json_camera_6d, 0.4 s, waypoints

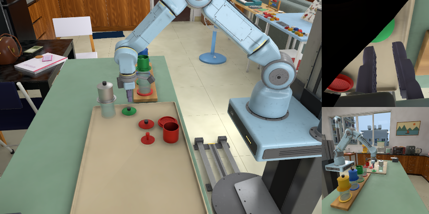R -128 -36 1049, 0 84 54, -26 -52 81, 19. Base. Camera 1428, 0 -84 -54
{"arm": {"position": [-0.128, -0.036, 1.049], "rotation": [-0.966, 0.139, -0.218, -0.259, -0.525, 0.811], "gripper": 0.019}, "base": [0.000, 0.000, 0.000]}

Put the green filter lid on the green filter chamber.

{"arm": {"position": [-0.130, -0.013, 1.049], "rotation": [-0.965, 0.140, -0.222, -0.263, -0.525, 0.810], "gripper": 0.019}, "base": [0.000, 0.000, 0.000]}
